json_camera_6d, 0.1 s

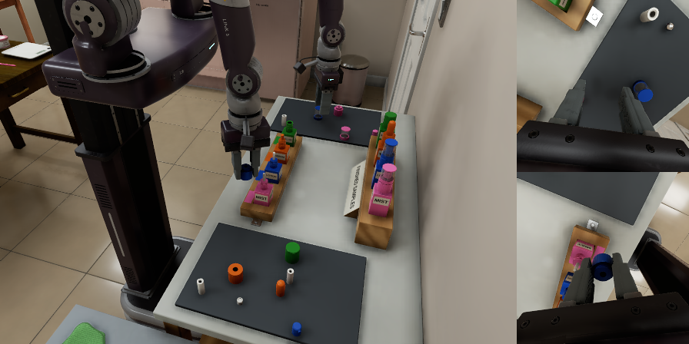R -28 -3 832, -1 79 61, -97 15 -20, 29. L 196 -203 1143, -2 79 62, -10 -62 78, 49. Base. Camera 646, 1 -78 -62
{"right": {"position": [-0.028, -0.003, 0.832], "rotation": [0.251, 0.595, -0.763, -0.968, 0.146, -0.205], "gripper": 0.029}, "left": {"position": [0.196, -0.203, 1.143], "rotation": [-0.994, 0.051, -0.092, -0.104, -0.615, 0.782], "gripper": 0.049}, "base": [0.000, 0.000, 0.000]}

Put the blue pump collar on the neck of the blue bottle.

{"right": {"position": [-0.003, -0.036, 0.857], "rotation": [0.602, 0.504, -0.619, -0.798, 0.371, -0.475], "gripper": 0.020}, "left": {"position": [0.234, -0.222, 1.193], "rotation": [-0.968, 0.149, -0.200, -0.250, -0.605, 0.756], "gripper": 0.049}, "base": [0.000, 0.000, 0.000]}
